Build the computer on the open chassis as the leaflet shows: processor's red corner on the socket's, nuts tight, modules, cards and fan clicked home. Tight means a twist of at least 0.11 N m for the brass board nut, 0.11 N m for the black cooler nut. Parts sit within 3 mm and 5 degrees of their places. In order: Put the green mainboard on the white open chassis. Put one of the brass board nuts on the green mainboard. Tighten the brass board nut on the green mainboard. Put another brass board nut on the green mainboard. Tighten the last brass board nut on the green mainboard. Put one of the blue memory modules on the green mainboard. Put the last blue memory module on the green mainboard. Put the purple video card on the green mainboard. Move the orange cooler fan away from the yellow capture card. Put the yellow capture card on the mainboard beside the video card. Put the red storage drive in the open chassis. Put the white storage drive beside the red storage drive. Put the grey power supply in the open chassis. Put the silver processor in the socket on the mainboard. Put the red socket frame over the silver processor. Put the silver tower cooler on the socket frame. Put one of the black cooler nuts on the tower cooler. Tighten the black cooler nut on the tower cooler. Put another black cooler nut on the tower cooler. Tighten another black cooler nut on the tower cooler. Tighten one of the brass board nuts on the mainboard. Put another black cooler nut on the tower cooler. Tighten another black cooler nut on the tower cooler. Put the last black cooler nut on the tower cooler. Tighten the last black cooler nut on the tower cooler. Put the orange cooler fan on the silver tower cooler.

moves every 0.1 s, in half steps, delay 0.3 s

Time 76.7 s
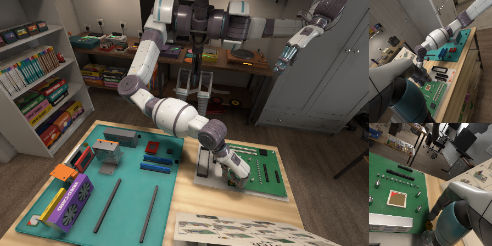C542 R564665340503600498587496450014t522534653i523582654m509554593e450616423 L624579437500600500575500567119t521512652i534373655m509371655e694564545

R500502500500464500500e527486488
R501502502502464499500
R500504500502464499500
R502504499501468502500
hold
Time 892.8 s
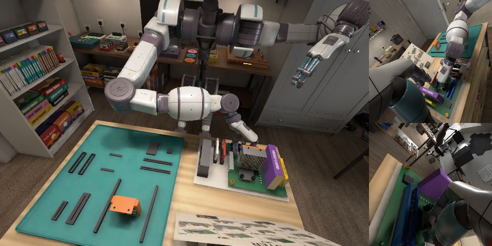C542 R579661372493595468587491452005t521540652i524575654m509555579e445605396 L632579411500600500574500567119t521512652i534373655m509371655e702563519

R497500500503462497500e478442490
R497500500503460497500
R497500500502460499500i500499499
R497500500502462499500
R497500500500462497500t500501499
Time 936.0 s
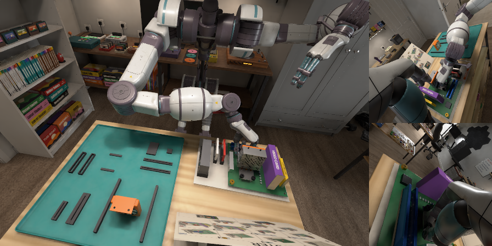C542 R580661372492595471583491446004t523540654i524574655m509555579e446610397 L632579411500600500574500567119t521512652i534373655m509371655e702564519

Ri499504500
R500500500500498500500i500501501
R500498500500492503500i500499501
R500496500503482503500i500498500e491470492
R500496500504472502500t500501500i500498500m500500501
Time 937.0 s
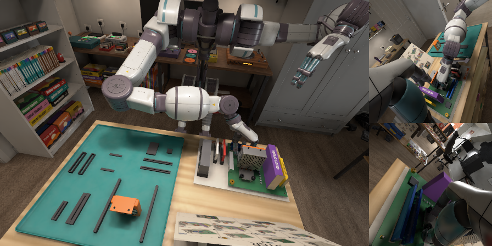C542 R580661372496596471594493465010t524537654i523579655m509555580e443603396 L632579411500600500574500567119t521512652i534373655m509371655e702563519

R496498498502464499500m500500506
R496502498502464499500
R497502497500462497500m499500503
R497502497500462497500e509428482
R499502498499464498500
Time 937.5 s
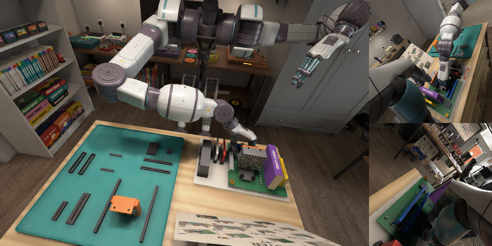C542 R579661372507596472600493499008t522538654i523578655m509554590e438590393 L632579411500600500574500567119t521512652i534373655m509371655e702564519

R499502498499472498500e513452487
R499502498
hold
hold
hold
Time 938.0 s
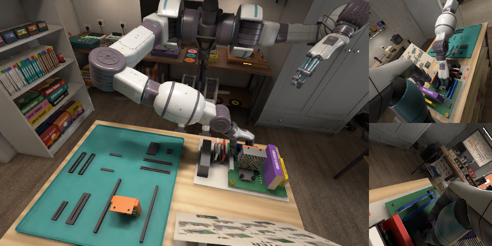C542 R579662372516595475596491528008t522538654i523578655m508554593e440574389 L632579411500600500574500567119t521512652i534373655m509371655e702563519

Rt499505500i500496500
Rt499507500i500494500
Ri501494500
Rt500501499i501494500
Rt500507498i501495499
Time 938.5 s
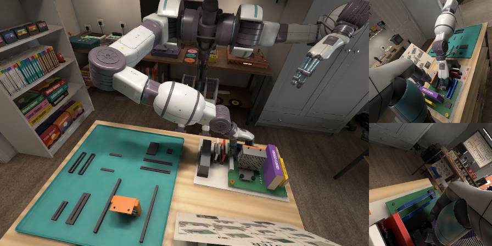C542 R579662372516595475595491528005t522539654i523577655m508554593e440573389 L632579411500600500574500567119t521512652i534373655m509371655e702564519

Rt501514496i502488496m501500497
Rt502522493i503482493m501499496
Rt502524492i503480492
R500502500m500500496
R501502502m500500496
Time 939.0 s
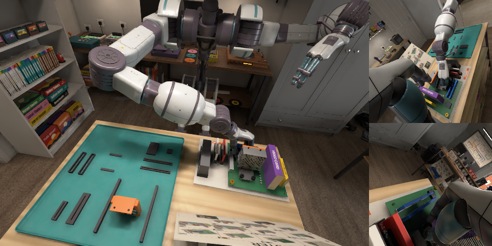C542 R579662372516595475595491528002t521541654i524572655m508554591e440573389 L632579411500600500574500567119t521512652i534373655m509371655e702564519

R500504503500502500500m500500496
R500504503500508500500t504523493m500500496
R501504502500512500500e497506503
R501504502500514500500m500500496
R500502500498512501500t506524492m500500496
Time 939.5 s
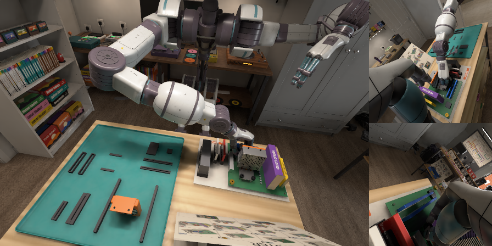C542 R579662372516595475596490526000t519542654i524572655m509553585e439574389 L632579410500600500574500567119t521512652i534373655m509371655e702564519

hold
Rt507524492m500501498
hold
Rt508524492m500502499
R502504499500504500500
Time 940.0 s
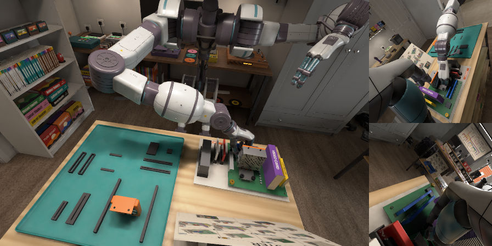C542 R579662373514595473598491518000t518542654i524571655m509554580e439577390 L632579411500600500574500567119t521512652i534373655m509371655e702563519

R502504499500508500500
R500504500500512500500
R502504499498516501500e497526505
R502504499498512501500
hold
Rt509524492i503483494
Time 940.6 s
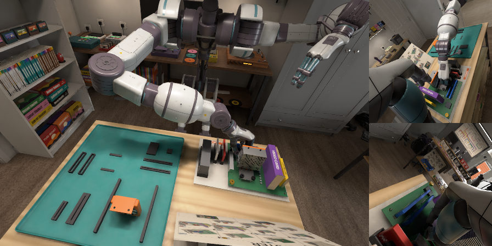C542 R579662373513595473599490512001t518542654i524571655m509556579e438580391 L632579411500600500574500567119t521512652i534373655m509371655e702563519

hold
hold
R502504499501508502500
R503504500501514502500
R503504500498516501500
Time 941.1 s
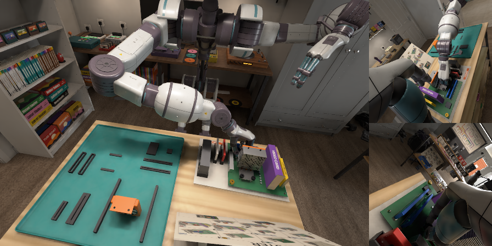C542 R579661373512595472599490509001t519542654i525571655m509556579e437582391 L632579411500600500574500567119t521512652i534373655m509371655e702564519

R501504502498514501500
hold
hold
R501502502498508501500t508524492
R503502500500514500500
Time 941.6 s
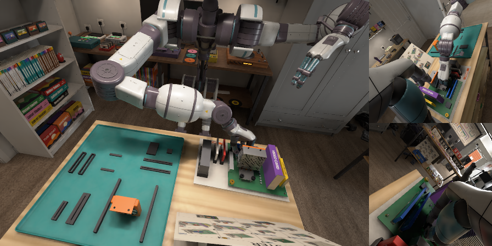C542 R579661372509595471600490498001t520542654i525572655m509556579e437588393 L632579411500600500574500567119t521512652i534373655m509371655e702564519

R503502500500514500500
R501502502498512501500
R503502503498508501500
R501502502500504500500
R501502502
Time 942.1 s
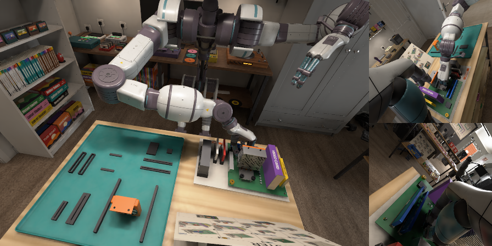C542 R579661372506595470599490490001t522542654i524572655m509556579e437592394 L632579410500600500574500567119t521512652i534373655m509371655e702564519

hold
hold
R503502503500506500500
R503502503500512500500
R504502502500514500500
R504500502500514500500
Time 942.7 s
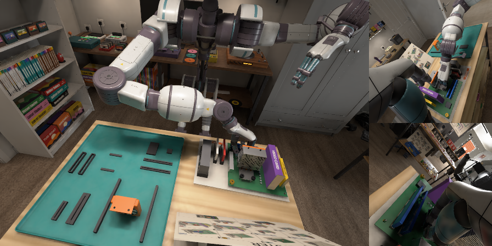C542 R579661372505595470599490487001t522542654i524572655m509556579e437594394 L632579410500600500574500567119t521512652i534373655m509371655e702564519

hold
hold
Rt505518494i502486495
Rt502506499i501495499
Rt499500500i500501500
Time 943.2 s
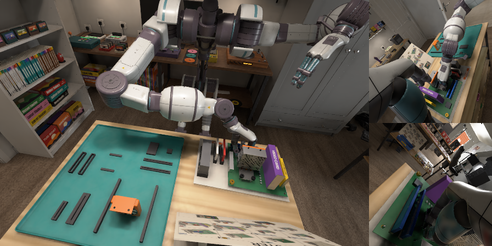C542 R579661372502595470597490477001t522542654i524572655m509556579e438599396 L632579410500600500574500567119t521512652i534373655m509371655e702564519

Rt500499500
Ri500501500
Rt501500500i500501500
Rt501498500i500503500
Rt501495499i499507499m500499503
Ri499506500m500497505
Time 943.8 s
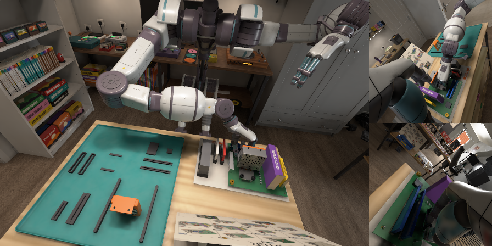C542 R580661372502595470597490477005t521539654i524574655m509556579e439599396 L632579411500600500574500567119t521512652i534373655m509371655e702564519

Rt500498499i499503500m500498509
R500498500m500499509
R500484503503502500500t499501500m500500505
R501470507506504501500m500500503
R502468514512510498500m500500503
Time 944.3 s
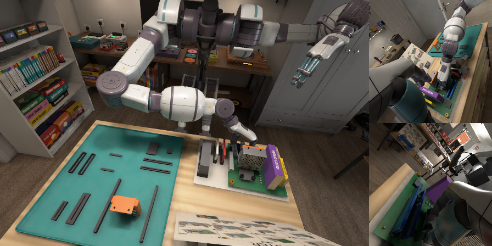C542 R580661373502595470597490477010t522536653i523580655m509553587e439599396 L632579411500600500574500567119t521512652i534373655m509371655e702564519

R503476519517516499500e506494495
R503482519520518499500m499501502e509498495
R503482516519518497500m499501501e510500497
R503488513514514498500
R502492509508508501500m500501501
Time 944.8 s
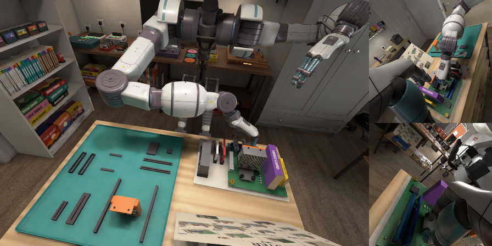C542 R580655376501598479594492468009t521536653i523579655m509553592e439597395 L632579411500600500574500567119t521512652i534373655m509371655e702564519

R501496504506504501500
hold
hold
R498500501500506500500t500499500i500501500
R498500504502512499500t500495500i499505500
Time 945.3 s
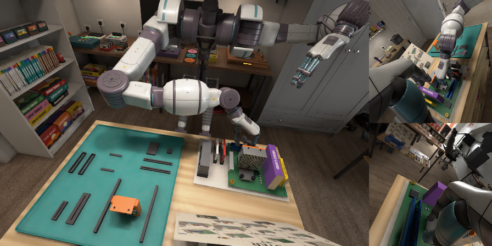C542 R581653379500599489591495459010t521536653i523579655m508554593e441597394 L632579411500600500574500567119t521512652i534373655m509371655e702564519

R498500507503518497500t500492500i499508500
R496502508505524496500t500490500i498511500
R496502511505528496500t500489500i498511500
R496500511505528496500t500488500i499511500
R498500510506528498500t500488500i499511500
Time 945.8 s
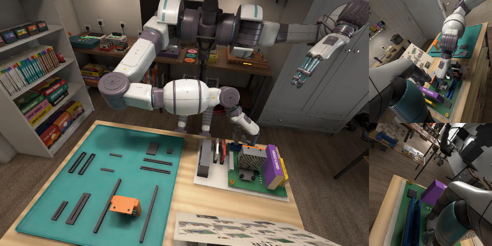C542 R580652380501600491586495449018t521531653i523585655m508555593e441600395 L632579410500600500574500567119t521512652i534373655m509371655e702564519

R499500511506528498500t500488500i500511500e515520503
R499500511504528499500t500488500i500512500e517518502
R496500511504528499500t500488500i500512500e518520503
R496500511506528498500t500491500e519522505
R496500511506528501500
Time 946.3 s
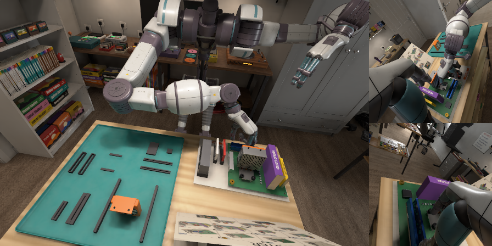C542 R579653384502600496567496426047t521512653i521604655m508555593e444609397 L632579410500600500574500567119t521512652i534373655m509371655e702564519

R498500510506528501500
R498502510506528501500
R496502511506528501500
R498502510506526501500
R498518510506522501500e519518505
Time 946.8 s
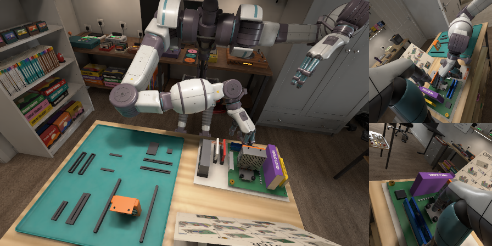C542 R578653386503600501548499412060t521503653i521612655m508555593e448614398 L632579410500600500574500567119t521512652i534373655m509371655e702564519

R498534507504518502500
R498536504
R500528500
R500516500
hold
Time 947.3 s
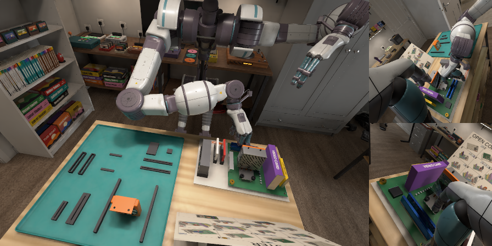C542 R578657389504600505529504404060t521503653i521612655m508555593e453620400 L632579411500600500574500567119t521512652i534373655m509371655e702564519

R500500500
hold
R500500497
R503498487
R506498476
R501498473i500502499
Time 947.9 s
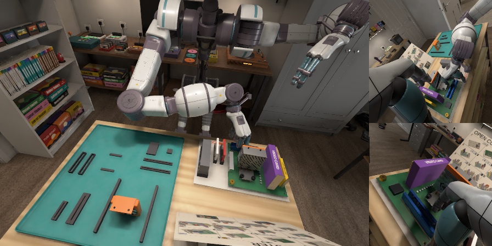C542 R578660389504600505529504404060t521503653i521612655m508555593e453622402 L632579411500600500574500567119t521512652i534373655m509371655e702564519

R494500477e490490498
R486500480i498506499e484490500
R480500483i497508499e483492501
R477502488i496508498
R476504496500504500500
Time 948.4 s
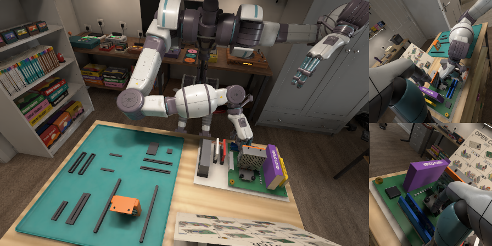C542 R578660384504600505530504405058t521503653i524608655m508555593e453620401 L633579411500600500574500567119t521512652i534373655m509371655e702564519

R481506505i497499499
R486502512i498497501
R490500519i499495501
R494500524i501494502
R505502527i502492502
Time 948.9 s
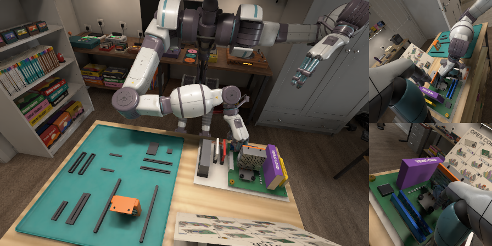C542 R573660383504600505529503404064t521503653i520619653m508555593e448620402 L632579410500600500574500567119t521512652i534373655m509371655e702564519

R516502526i502493501
R528502515i503495501e529500491
R538500505
R538502492i503496501
R536502483i504499500
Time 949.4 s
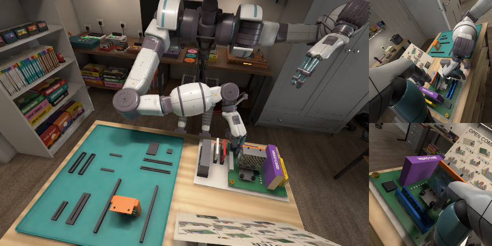C542 R573660388504600504526503404062t521503653i519615654m508555593e448622403 L632579410500600500574500567119t521512652i534373655m509371655e702564519

R527504480i504504500
R505504475i502507500
R488502479i500508500
R480500485i499507499
R478500492
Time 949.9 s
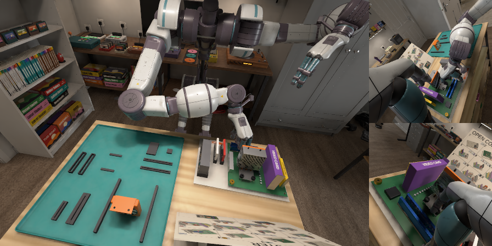C542 R579660384503600505528503404058t521503653i524608655m508555593e454621401 L633580411500600500574500567119t521512652i534373655m509371655e702563519

R478500495i495506499
R477502498i493504499e481494503
R481506508i496498500
R484506516i497495500
R489504525i498493501
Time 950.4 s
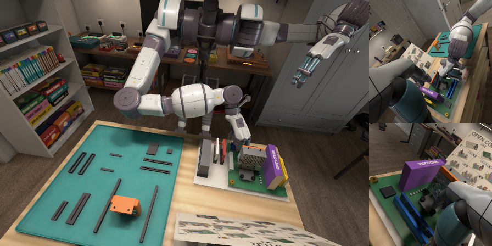C542 R575659383504600504530503405063t521503653i524619654m508555593e450620402 L632579411500600500574500567119t521512652i534373655m509371655e702563519

Ri500492501
R501500507i501493501
hold
Ri501500500
R501500502i502501500
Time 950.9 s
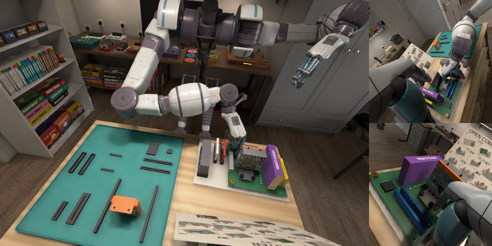C542 R572660386504600504528503404061t521503653i519613654m508555593e447621403 L632579411500600500574500567119t521512652i534373655m509371655e702563519

R507500512
R517500520i502502500
R528500515
R533500501e531498487
R524502485
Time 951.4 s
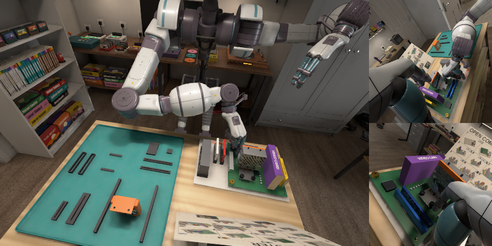C542 R572660388504600505528504404060t521503653i520613654m508555593e447621403 L632579410500600500574500567119t521512652i534373655m509371655e702563519

R512500474
R498498473i499500500
R492500478
R487500485
R481502487
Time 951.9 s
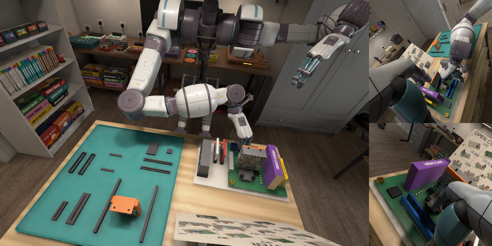C542 R579660385504600505529504404060t521503653i523612655m508555593e454621401 L632579410500600500574500567119t521512652i534373655m509371655e702564519

R478504490i497503500
R478506495i496502500
R480506504
R483504511i498495500
R487502522
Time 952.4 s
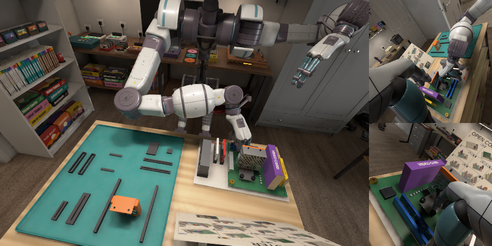C542 R576659382504600504529503404063t521503653i522617654m508555593e450620401 L632579411500600500574500567119t521512652i534373655m509371655e702564519

R493500526i501494501e494500502
R505502527i502493501e506500498
R516502526
R528500515
R539500506i503495501
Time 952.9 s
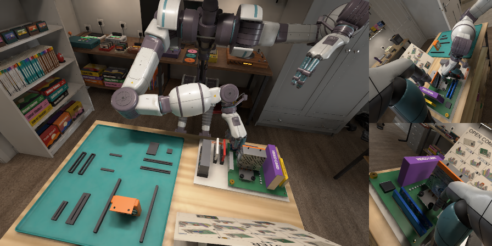C542 R572660386504600504528503404061t521503653i519614654m508555593e447621403 L632579411500600500574500567119t521512652i534373655m509371655e702564519

R540500495i504495501
R539500488
R534502485
R526502484i504506500
R515504487i504511500e485486497
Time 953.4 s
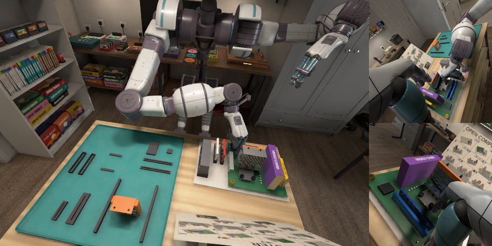C542 R574659386503600504522503402058t521503653i519607655m508555593e452622402 L630579410500600500575500567119t521512652i534373655m509371655e702564518

R511504491i504516500
R508504494i504521500
R502504496i504524499
R497504500i505527498
R495504504i505528497
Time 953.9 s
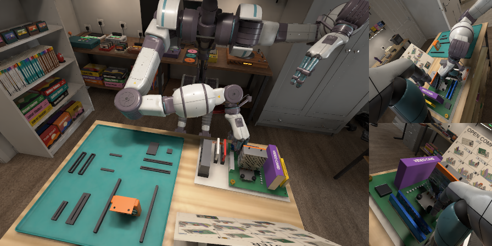C542 R574659383503600504525503403053t521503654i521598655m508555593e451620401 L632579411500600500574500567119t521512652i534373655m509371655e702563519

R495504509i504528496
R497504513i503527496
R508504516i502524495
R520502517
R532500510i502516496e528500490
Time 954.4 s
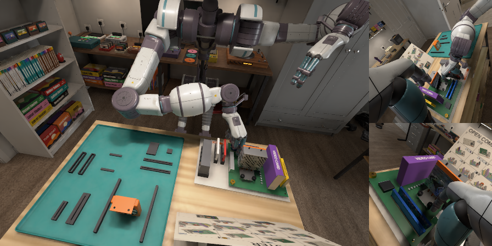C542 R572660386504600504528503404060t521503653i524612655m508555593e448620403 L632579411500600500574500567119t521512652i534373655m509371655e702564519

R540498498i504512497
R540498485i507510498
R536500478i508511498
R528500474i508513498
R521502475
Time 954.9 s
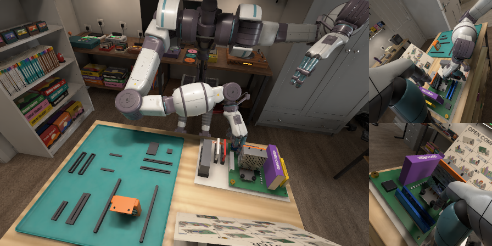C542 R574660388503600505523504403062t521503653i518617654m508555593e451622402 L631579411500600500575500567119t521512652i534373655m509371655e702564519

R515502477i508521497
R507504481i508525497
R503504485i509528496
R499504490i509529496
R498504494i508531495e483492501
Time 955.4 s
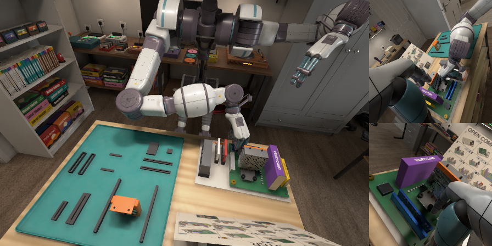C542 R575659384503600504524503403056t521503653i520604655m508555593e452621401 L632579411500600500574500567119t521512652i534373655m509371655e702564519

R497504500i506531495e483492501
R495504507i504531494
R494506515i501512497
R494500515i494485504
Ri493478505
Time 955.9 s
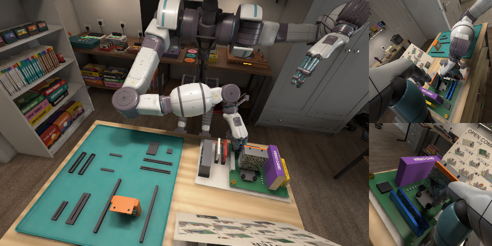C542 R573659384504600504527503404069t521503653i528631652m508555593e448620402 L632579411500600500574500567119t521512652i534373655m509371655e702564519

R498500501i496478504
Ri498484502
Ri499495500
Ri499500500
R508500506t501503500i500499500
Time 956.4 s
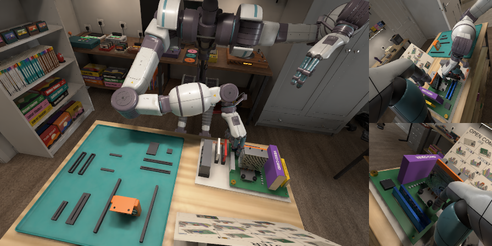C542 R572660387504600505528503404061t521503653i522615655m508555593e447621403 L632579411500600500574500567119t521512652i534373655m509371655e702563519

R521500516t500506500i500495500
R524492516t500510500i500491500
R515474508t500511500i500489500
R506466498498494501500t500510500i500489500e506478485
R505468493496484501500t500510500i500489500e492470484
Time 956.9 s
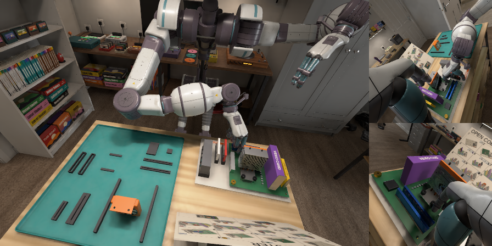C542 R575660389504600505529504404055t521506653i521608655m508555593e449621403 L632579411500600500574500567119t521512652i534373655m509371655e702563519

R505478491494476499500t500509500i501489500e484470487
R507490489494472499500t500509500i501489500
R508498488494472499500t500509500i501488500
R508500488494472499500t500510500i501489500
R505500488493472501500t500510500i501494500
